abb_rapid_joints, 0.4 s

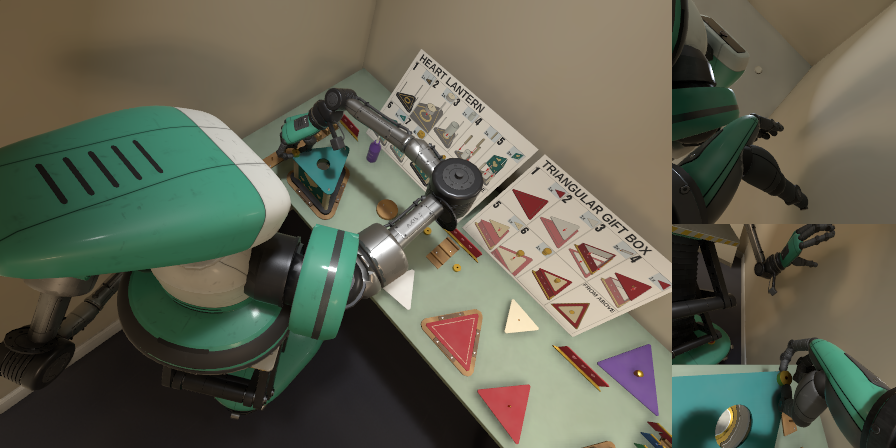R joints 104 44 -102 103 126 -60 -64, 427 -46 131, 2 2 -100, -35 94 1, 4, tips 10 33 107, 26 61 108, 6 44 71, -10 41 65, -21 40 58. L joints -54 14 1 133 20 87 -73, 223 304 240, 53 65 54, 3 62 -78, 96, tips 15 12 123, 21 -106 124, 4 -106 125, -13 -107 122, -28 -104 102. Torso joints 238. Base. Camera -99 -195 945, 40 0 -92, 22 -97 10
T_ROB_R: MoveAbsJ [103.9,43.6,-102.4,102.6,125.7,-59.8,-64.1], vmax, fine, tool0;
T_ROB_R: g_MoveTo 4.4;
T_ROB_R: Set_thumb [10.3,33.3,107.1];
T_ROB_R: Set_index [25.6,61.3,108.1];
T_ROB_R: Set_middle [6.5,44.2,71.4];
T_ROB_R: Set_ring [-10.1,40.8,64.7];
T_ROB_R: Set_little [-21.0,39.7,58.3];
T_ROB_L: MoveAbsJ [-54.0,13.8,1.3,132.7,20.1,86.6,-73.2], vmax, fine, tool0;
T_ROB_L: g_MoveTo 96.0;
T_ROB_L: Set_thumb [15.1,12.0,123.1];
T_ROB_L: Set_index [21.1,-105.7,124.2];
T_ROB_L: Set_middle [4.0,-106.3,125.3];
T_ROB_L: Set_ring [-12.5,-106.9,121.6];
T_ROB_L: Set_little [-28.1,-104.4,102.2];
Set_torso [237.8];
Set_base [0.0,0.0,0.0];

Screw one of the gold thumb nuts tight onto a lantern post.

T_ROB_R: MoveAbsJ [103.9,43.7,-102.5,102.7,125.6,-59.7,-64.0], vmax, fine, tool0;
T_ROB_R: g_MoveTo 0.0;
T_ROB_R: Set_thumb [19.4,36.1,104.2];
T_ROB_R: Set_index [19.4,56.9,105.4];
T_ROB_R: Set_middle [6.5,44.2,71.1];
T_ROB_R: Set_little [-20.6,39.7,58.4];
T_ROB_L: MoveAbsJ [-54.0,13.8,1.3,132.7,20.0,86.6,-73.2], vmax, fine, tool0;
T_ROB_L: Set_middle [4.0,-106.2,125.3];
Set_base [0.3,0.1,0.0];
